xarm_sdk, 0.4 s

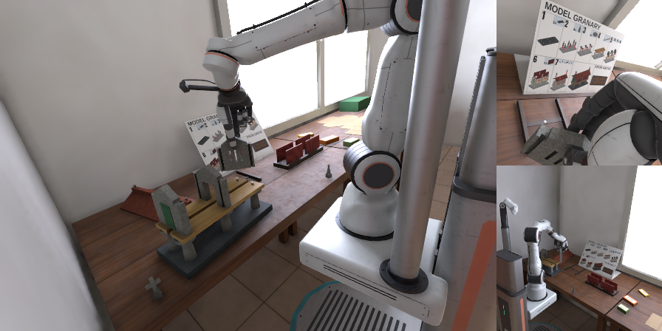R 468 96 1034, 4 -3 -100, 65 -76 5, 14, tips 21 48 176, 34 82 179, 8 84 177, -14 60 79, -31 59 72. Base. Camera -101 631 1255, 64 -67 -38, -75 -65 -13
arm.set_servo_cartesian([468.5, 95.9, 1033.9, 177.2, -0.5, 40.4])
arm.set_gripper_position(86)
arm.move_thumb(21.2, 47.9, 176.5)
arm.move_index(34.1, 82.5, 178.5)
arm.move_middle(8.2, 83.6, 177.4)
arm.move_ring(-14.2, 60.4, 79.5)
arm.move_little(-31.0, 59.3, 72.2)
base.move(0.0, 0.0, 0.0)

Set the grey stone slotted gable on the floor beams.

arm.set_servo_cartesian([447.8, 108.8, 1038.9, 177.9, 0.0, 23.5])
arm.set_gripper_position(0)
arm.move_thumb(25.8, 78.8, 164.5)
arm.move_index(31.3, 66.4, 172.5)
arm.move_middle(7.6, 69.8, 170.6)
arm.move_ring(-14.6, 60.0, 79.6)
arm.move_little(-30.4, 59.2, 72.2)
base.move(-0.2, 0.2, 0.0)
